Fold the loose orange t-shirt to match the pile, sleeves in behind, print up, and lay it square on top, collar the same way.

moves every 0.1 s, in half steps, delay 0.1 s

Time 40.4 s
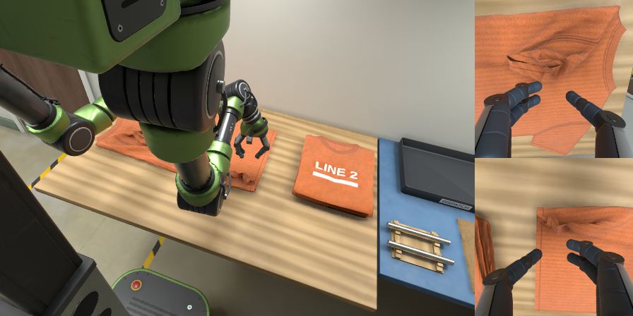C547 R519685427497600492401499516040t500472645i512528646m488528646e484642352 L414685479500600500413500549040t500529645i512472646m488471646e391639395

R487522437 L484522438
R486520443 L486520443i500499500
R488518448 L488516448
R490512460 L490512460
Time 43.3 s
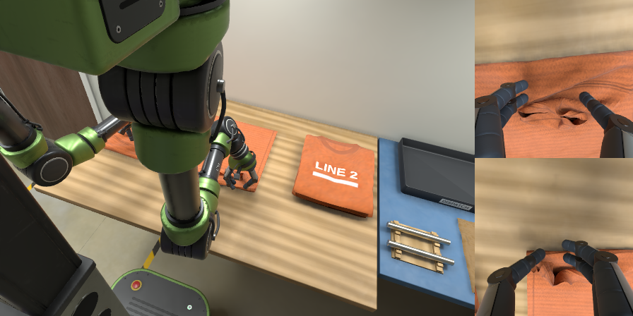C547 R511703407498600495401499516026t500478645i512521646m488521646e479646327 L414703455500600500414500552079t500549645i512452646m488452646e382645374

R502512505 L503514508
R504510506 L505510509
R506506511 L507506514500500500500
R509504516499500502500 L509504521497500501500
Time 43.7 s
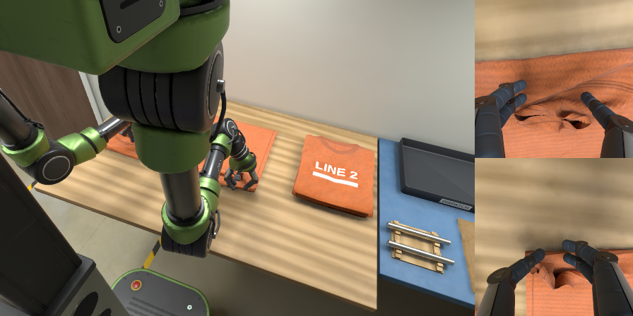C547 R511705408498600495401499516026t500478645i512521646m488521646e479646328 L415706457500600500414500552084t500551645i512450646m488450646e383645375

R511502522497500503500 L510504528
R512500529495500502500 L514502536495500502500
R515500534493500501500 L516502541
R516500536493500501500 L516500545495500502500
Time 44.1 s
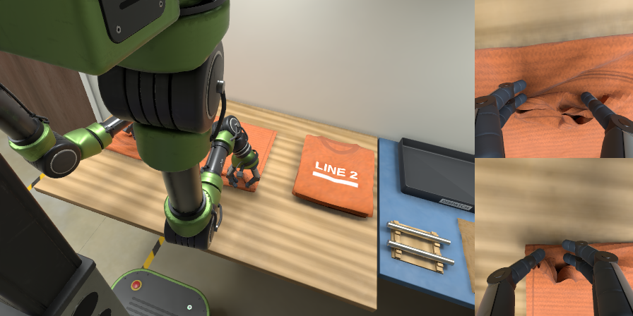C547 R513705412497600493401498516026t500478645i512521646m488521646e480645333 L417707461499600498415500552084t500551645i512450646m488450646e385644380

R517500539493500501500 L518500546
R517500539492500503500 L518500546496500500500
R518502537492500503500 L519500544
R518502535492500503500t500503499i500497499m500497499 L517500543
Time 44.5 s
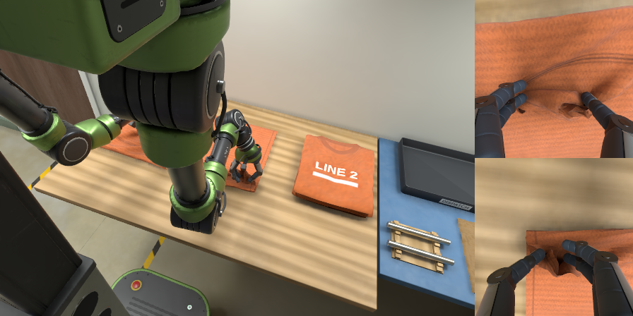C547 R516706418496599489401498516026t500478645i512521646m488521646e482644342 L420707469498600495414501552084t500551645i512450646m488450646e390641388

R520502536490500503500t500506499i500495499m500495499 L518498542
R520500536488500504500 L518498542499500502500
R522500537488500504500 L517498543
R524502537485500505500i500498500m500498500 L518500546499502502500
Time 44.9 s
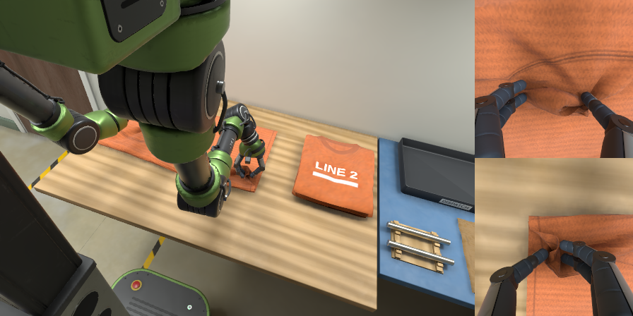C547 R519706424494598483401497516017t500483644i512517645m488517645e485642351 L423707476498600494414501552084t500551645i512450646m488450646e394638396

R525502536485500505500t500500501i500499500m500499500 L518500546
R526502536484500507500t500499501i500500501m500500501 L519500544498502499500
R525500536485500505500 L519498544
R524502537485500505500 L518498542498502499500
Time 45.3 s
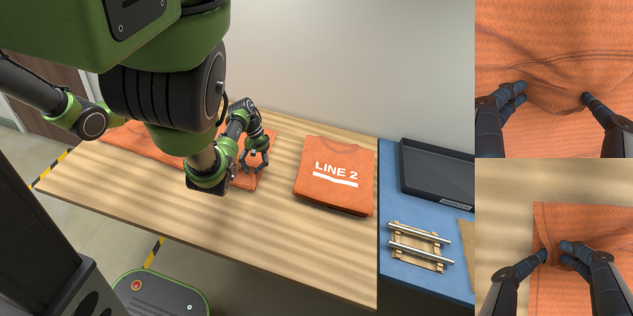C547 R523707430491596474402495517016t500483645i512516646m488517646e488638363 L426707484497600494415501553084t500551645i512450646m488450646e399633404

R523502535487500506500 L517498539500504500500
R522500532488500504500 L516498536
R520498530490500503500t500499500 L513498533
R517498526 L512498530501502498500
